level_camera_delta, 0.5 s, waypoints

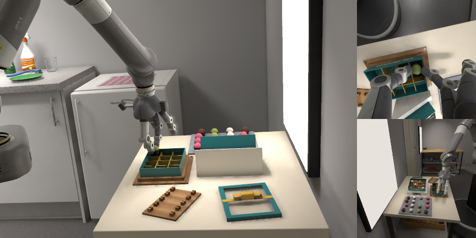R -122 442 1247, 3 100 8, 36 -8 93, 20, tips 0 -23 176, 30 114 166, 0 21 178, -30 109 169. Base. Camera 515, -2 28 96, 100 9 0

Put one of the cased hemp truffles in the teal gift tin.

R499503498500501500486t500502499i500500500m500497499r500500500 B500500500
